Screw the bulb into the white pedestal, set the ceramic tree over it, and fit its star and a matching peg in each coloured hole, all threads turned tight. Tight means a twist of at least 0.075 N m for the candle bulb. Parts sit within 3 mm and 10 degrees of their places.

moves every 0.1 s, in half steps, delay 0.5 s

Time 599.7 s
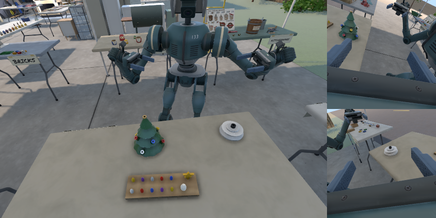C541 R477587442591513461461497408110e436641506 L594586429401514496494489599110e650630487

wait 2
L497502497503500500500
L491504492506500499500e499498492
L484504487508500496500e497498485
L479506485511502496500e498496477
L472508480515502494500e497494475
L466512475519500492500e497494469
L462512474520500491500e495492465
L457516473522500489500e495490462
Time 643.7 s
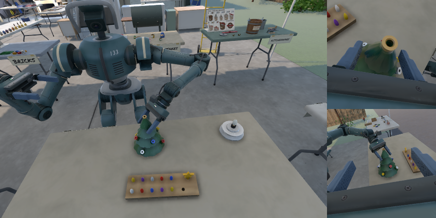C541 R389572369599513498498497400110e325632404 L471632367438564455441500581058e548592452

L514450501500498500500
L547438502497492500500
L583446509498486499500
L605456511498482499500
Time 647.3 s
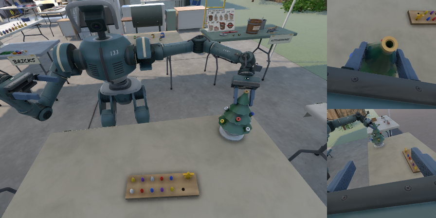C541 R389572369599513498498497400110e325632404 L586616382481564426403500524055e549577481

hold
hold
L500498503
L500500503
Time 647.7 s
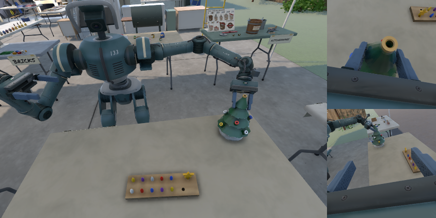C541 R390572369599513498498497400110e325632404 L586619382481565426403500524055e549578480

L500502503
L502502501
L500504500
L499506502
L499508502
L499506502
L499504502
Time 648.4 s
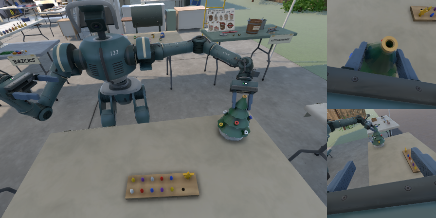C541 R390572369599513498498497400110e325632404 L586620382482564426403500524055e549578480

L499504502
L500508503
L500510503
L500496503
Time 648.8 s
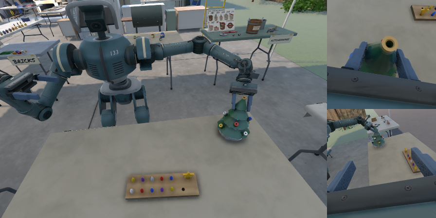C541 R389572369599513498498497400110e325632404 L586622382482565426403500524055e549578480

hold
hold
hold
hold
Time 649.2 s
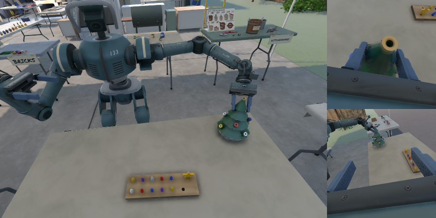C541 R389572369599513498498497400110e325632404 L586623382482564425403500524055e549578480

hold
L499500502500500500525
hold
L499502502
hold
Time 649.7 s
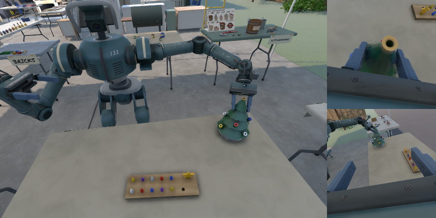C541 R389572369599513498498497400110e325632404 L586623382481565426403500524055e549578480

hold
hold
L501494506
L505482517
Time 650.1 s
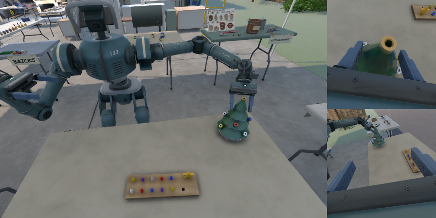C541 R389572369599513498498497400110e325632404 L586622382482564426403500524080e549578480

L509464533
L512452546
L512442536500496500500
L512436504500490500500
L507438467500482500500
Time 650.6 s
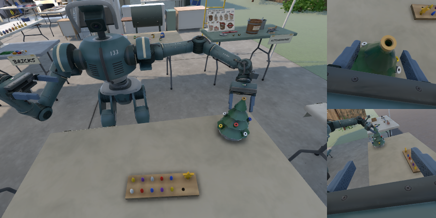C541 R389572369599513498498497400110e325632404 L586621384481564426403500524080e549577481

L497448431500476500500
L484456412500472500500
L469466408500470500500
L454474411500468500500
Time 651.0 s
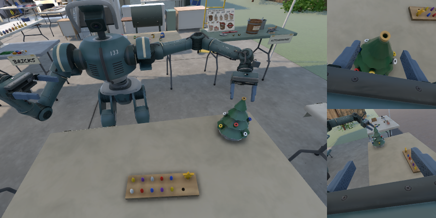C541 R389572369599513498498497400110e325632404 L589609390484564425402500521080e547574486

L442484416500468500500
L435490424499470502500
L432494429497470500500
L428494431498470499500
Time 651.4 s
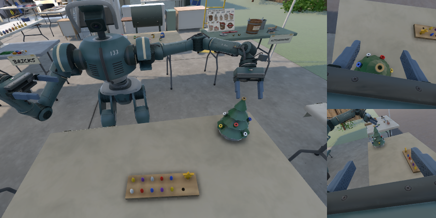C541 R389572369599513498498497400110e325632404 L586599373498565424400500502080e549576478

L426496432500470500500
L425498434499470502500
L425500434499470502500
L424502435500470500500e471524396
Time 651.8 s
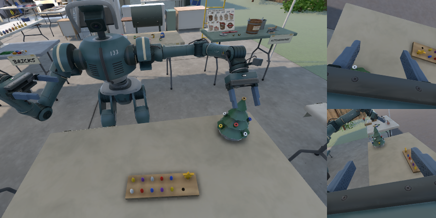C541 R389572369599513498498497400110e325632404 L570597354517564425402500478080e550582468

L422506437500470500500e463520397
L422512441500470500500
L421528446500468500500
L421542454500468500500
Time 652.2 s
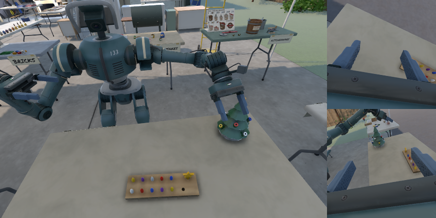C541 R389572369599513498498497400110e325632404 L554596340531565430409500458080e548591448

L424556464499466502500
L429568476499466502500e448512440
L433582487500468500500e458498453
L441588496500470500500e463490460
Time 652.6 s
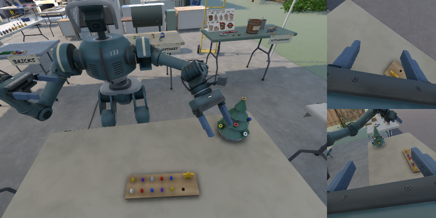C541 R389572369599513498498497400110e325632404 L540599329545564438419500441080e538595427

L446594503502472501500e464496465
L450596508502472501500e461496466
L450598511502472501500e457498465
L456588510502474501500e454496465
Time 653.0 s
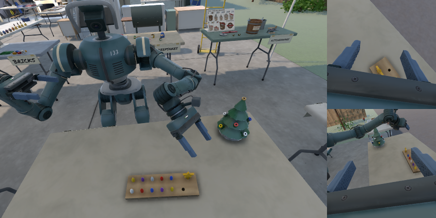C541 R389572369599513498498497400110e325632404 L524613323559564450435500424080e527598413

L464574509502480501500e459496472
L475548505499486502500e471496482
L489524504e488500493
Le498500499
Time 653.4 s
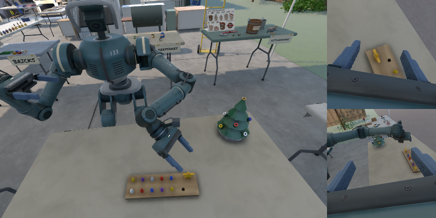C541 R389572369599513498498497400110e325632404 L514633324568564464453500412080e519597405

hold
hold
L508510496503500500460
L518520494503500500460
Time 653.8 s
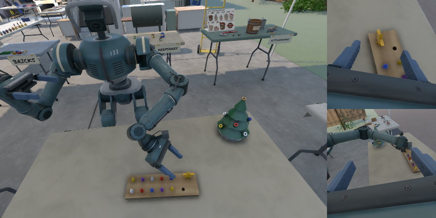C541 R389572369599513498498497400110e325632404 L509644325571564471463499407080e512597401

L528532492502502501460
L532534490500502500464
L533530488
L530522488500500500500
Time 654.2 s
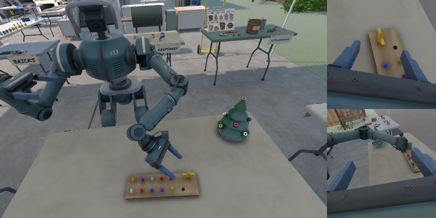C541 R389572369599513498498497400110e325632404 L510644325571564471463500407075e512597401

L530518488
L527514489
L516508493
hold
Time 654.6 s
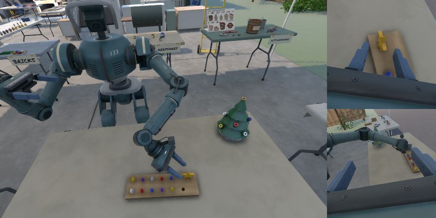C541 R389572369599513498498497400110e325632404 L517651322571564471462500407034e513599402

hold
L500500500
L501500498500500500470
hold
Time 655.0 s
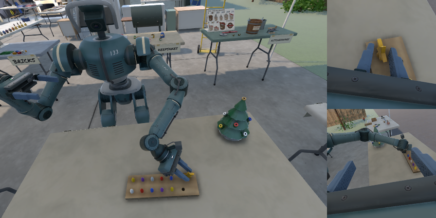C541 R389572369599513498498497400110e325632404 L521654321571565471462500407030e513601402

hold
hold
hold
hold
L500496500
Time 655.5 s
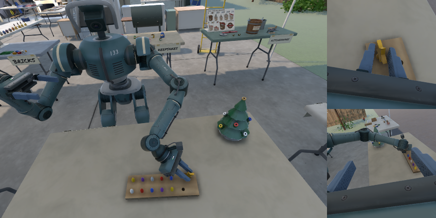C541 R389572369599513498498497400110e325632404 L521654321571564471462500407012e513601402

L500482500
L502464501
L510444510500496500500
L525430523500490500500
L546428542500488500500
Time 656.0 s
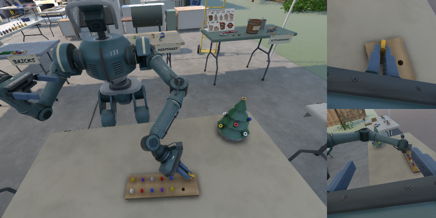C541 R389572369599513498498497400110e325632404 L521654321571564471462500407007e513600402

L561436558501488498500
L571440565501486498500
L571440565500486500500
L571440568500486500500
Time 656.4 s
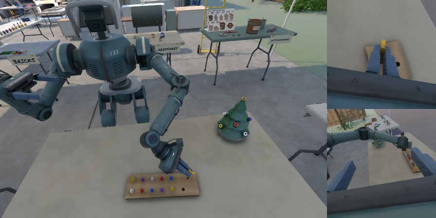C541 R389572369599513498498497400110e325632404 L523643323572565473465500406007e517596403

L571442568500488500500
L572440567501488498500
L571440565500486497500e540472558
L569440567500486497500e536474557
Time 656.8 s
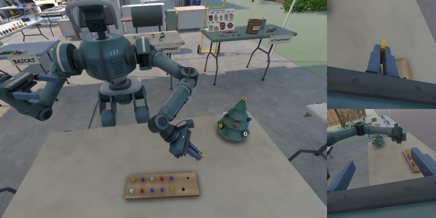C541 R389572369599513498498497400110e325632404 L535631334574564479473500404007e530590414

L571440568500486500500e532478562
L569442567500488500500e527482558
L569440567500488500500
L569440567500486500500
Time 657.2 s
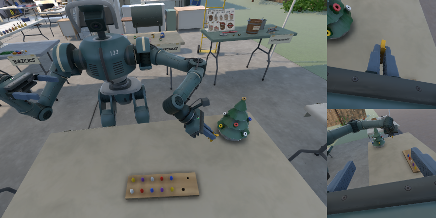C541 R389572369599513498498497400110e325632404 L550619349575565486481500402007e539584426

L566444564501486498500
L557452554501490498500
L542464540500492500500
L522480523
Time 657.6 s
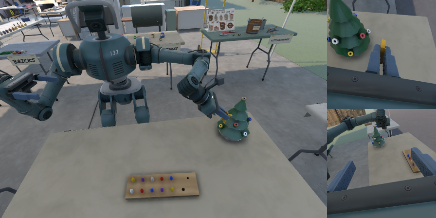C541 R389572369599513498498497400110e325632404 L564607364576564493491500400007e546580439

hold
L500500500
hold
hold
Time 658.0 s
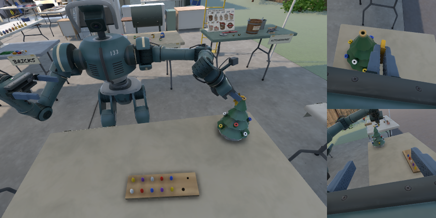C541 R389572369599513498498497400110e325632404 L577596376576565499499500400007e548579448

hold
L526500519
L549502535
L552508537498500499500
L537514528
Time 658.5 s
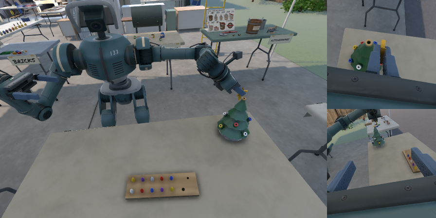C541 R389572369599513498498497400110e325632404 L578594378576565500500500400007e548579449

L520510514
hold
L500500500
hold
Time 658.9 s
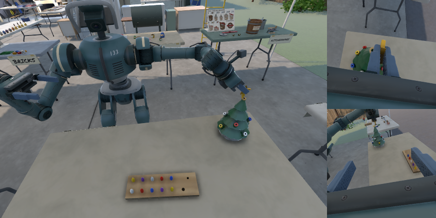C541 R389572369599513498498497400110e325632404 L586595384576565500500500400007e550579455

hold
L499502502
L497506500502498501500
L497510500
L500510500
L500510500
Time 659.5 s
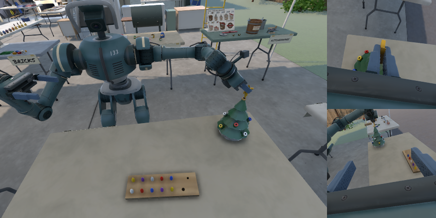C541 R389572369599513498498497400110e325632404 L588597386577564500500500400007e550580458

L500510500
L500510500
L500510500
L500508500
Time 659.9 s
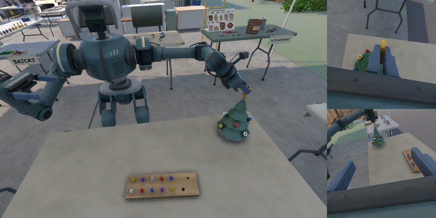C541 R389572369599513498498497400110e325632404 L588598386576565501501500400007e550580458

L500508500
hold
hold
hold
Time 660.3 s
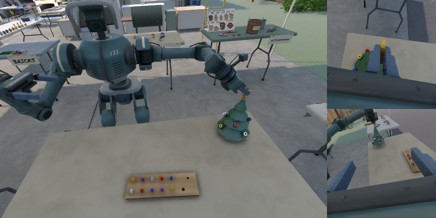C541 R389572369599513498498497400110e325632404 L588600386576565501501500400007e550581458

L500500500500500500500
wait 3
L501500498500500500523
hold
L500500500
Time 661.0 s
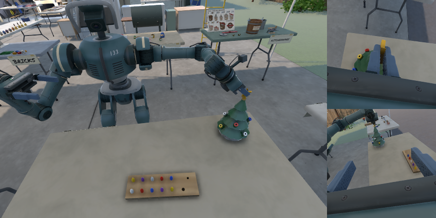C541 R389572369599513498498497400110e325632404 L588601386577564501501500400007e550581458

hold
hold
hold
L497496500
L487484500
